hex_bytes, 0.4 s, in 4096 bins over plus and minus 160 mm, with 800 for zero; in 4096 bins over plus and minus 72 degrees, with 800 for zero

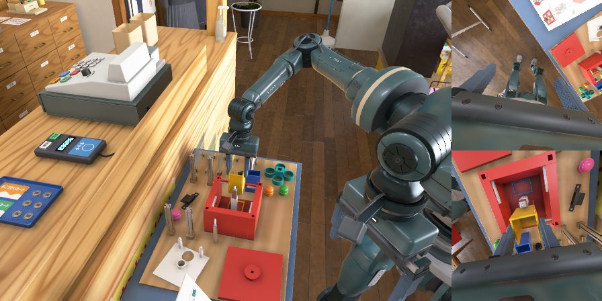R 41 697 802, -3 99 -11, -97 0 22, 43. L 205 428 295, 0 100 0, -42 0 91, 110. Base. Camera 876, 0 61 79, 100 -1 0

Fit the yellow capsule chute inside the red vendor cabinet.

80380084E800800800B38800800800800800800000800800800
